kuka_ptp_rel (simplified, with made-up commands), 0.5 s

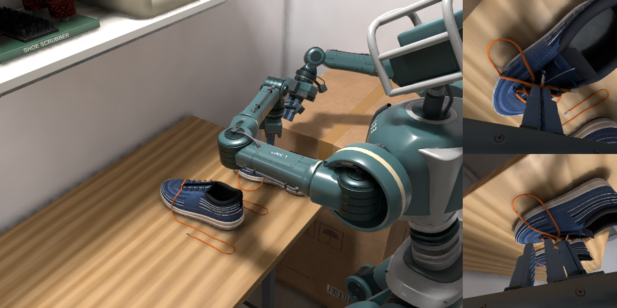R joints 79 45 -74 86 111 -75 -44, 519 -133 163, -2 61 -79, -99 11 10, 14. L joints 87 10 -86 81 83 -94 117, 483 -3 118, 4 4 -100, -73 69 0, 2. Torso joints 372. Base. Camera -278 889 919, 59 -56 -57, -70 -71 -3

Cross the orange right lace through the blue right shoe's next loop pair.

L: PTP_REL {A1 1.04, A2 -2.34, A3 -2.13, A4 0.13, A5 -2.55, A6 -2.14, A7 7.21}
L: GRIP(0.0)
